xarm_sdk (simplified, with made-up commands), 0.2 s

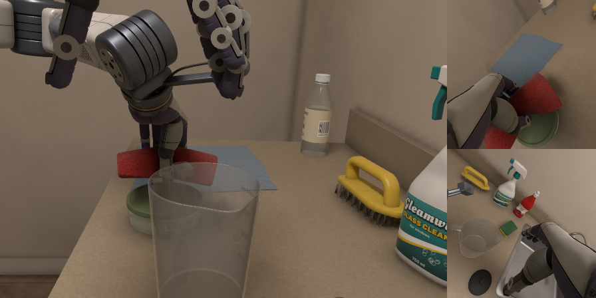R 526 20 268, 0 0 -100, 100 0 0, 96, tips 15 -12 123, 21 106 124, 4 106 125, -13 107 122, -28 104 102. L 542 303 79, 1 2 -100, -22 -98 -2, 26, tips 15 -25 124, 21 -66 125, 4 -66 125, -13 -61 122, -28 -62 109. Camera 549 -263 305, 12 94 -31, 99 -11 5
right.set_servo_cartesian([526.3, 19.5, 267.8, -179.9, 0.0, 90.0])
right.set_gripper_position(850)
right.move_thumb(14.9, -12.0, 123.1)
right.move_index(21.1, 105.6, 124.2)
right.move_middle(3.9, 106.3, 125.3)
right.move_ring(-12.6, 106.7, 121.6)
right.move_little(-28.1, 104.4, 102.2)
left.set_servo_cartesian([541.6, 302.6, 78.7, -179.0, -0.3, -12.4])
left.set_gripper_position(229)
left.move_thumb(15.2, -25.0, 123.8)
left.move_index(20.6, -65.6, 125.4)
left.move_middle(4.0, -66.1, 125.3)
left.move_ring(-12.6, -60.7, 121.8)
left.move_little(-27.6, -62.3, 109.4)

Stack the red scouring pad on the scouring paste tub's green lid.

right.set_servo_cartesian([526.7, 19.7, 267.7, -179.9, 0.0, 90.0])
left.set_servo_cartesian([536.1, 297.7, 62.2, -179.4, 0.0, -12.3])
left.set_gripper_position(226)
left.move_thumb(15.2, -26.0, 123.7)
left.move_index(20.7, -66.0, 124.9)
left.move_ring(-12.6, -60.5, 121.7)
left.move_little(-27.5, -62.7, 109.4)
